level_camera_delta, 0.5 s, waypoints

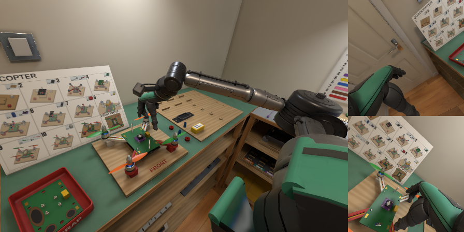R -69 304 449, -1 100 1, -68 -1 73, 69, tips 15 -2 126, 18 97 127, 5 66 118, -10 40 66, -22 39 60. L -464 218 -37, -1 100 1, 71 1 -71, 96, tips 15 12 123, 21 -106 124, 4 -106 125, -13 -107 122, -28 -104 102. Base. Head -46 26. Camera 1303, 5 52 85, 99 -10 0

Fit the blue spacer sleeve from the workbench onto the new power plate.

R503500503500500500527t500493498i506507498m502539508r500500500l500500500 B500500500 E501500
